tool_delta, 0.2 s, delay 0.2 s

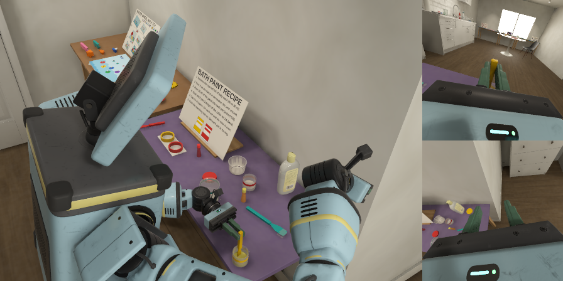R 361 639 665, 62 57 54, 66 -1 -75, 50. L 97 1002 795, 63 0 -78, -78 0 -63, 13. Base. Camera 1127, 0 61 79, 100 0 0

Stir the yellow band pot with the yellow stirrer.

R500501500 L501507519500500500488 B500500500
